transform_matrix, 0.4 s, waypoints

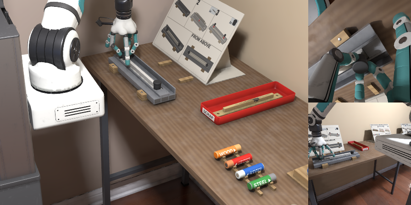R 444 487 929, 0 0 -100, 99 10 0, 21, tips 0 -16 146, 91 -30 145, 11 16 146, -11 15 146, -89 -29 145. Camera -212 -1262 1812, 35 78 -51, 92 -40 2
matrix: -0.102 0.995 -0.003 0.444 0.995 0.102 0.002 0.487 0.003 -0.003 -1.000 0.929; gripper: 0.021; thumb: 0.000 -0.016 0.146; index: 0.091 -0.030 0.145; middle: 0.011 0.016 0.146; ring: -0.011 0.015 0.146; little: -0.089 -0.029 0.145

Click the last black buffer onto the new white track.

matrix: -0.105 0.994 -0.003 0.444 0.994 0.105 0.004 0.487 0.004 -0.002 -1.000 0.925; gripper: 0.006; thumb: 0.000 0.008 0.129; index: 0.090 -0.030 0.145; middle: -0.005 -0.005 0.129; ring: 0.005 -0.003 0.131; little: -0.090 -0.029 0.145
